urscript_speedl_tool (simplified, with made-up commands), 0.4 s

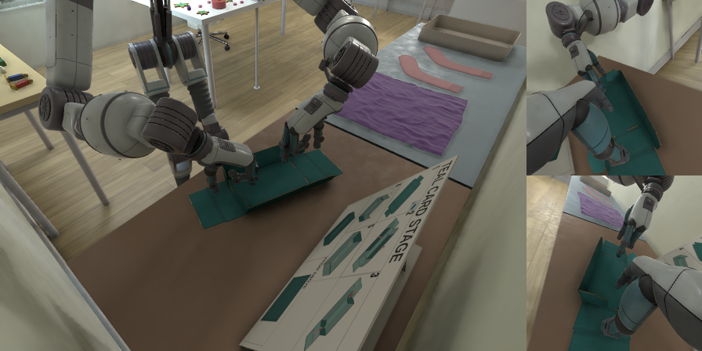R -65 547 516, -1 100 5, 96 0 28, 49, tips 21 10 153, 21 106 155, 8 54 93. L 115 522 621, 4 100 2, 85 -5 52, 60, tips 22 -3 153, 21 -112 155, 9 -54 93. Base. Camera 596, 1 71 71, 100 -2 0

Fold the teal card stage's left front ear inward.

right: speedl(in_tool([-0.004, 0.000, 0.067, -0.02, -0.01, 0.00]), a=5)
right: rq_move(149)
right: set_thumb([0.000, 0.000, 0.000])
right: set_index([0.000, 0.000, 0.000])
right: set_middle([0.000, 0.000, 0.000])
left: speedl(in_tool([0.125, 0.135, -0.006, 0.08, 0.08, -0.08]), a=5)
left: rq_move(145)
left: set_thumb([0.000, -0.010, 0.001])
left: set_index([0.000, 0.011, 0.000])
left: set_middle([0.000, 0.000, 0.000])
set_base([0.000, 0.000, 0.000])
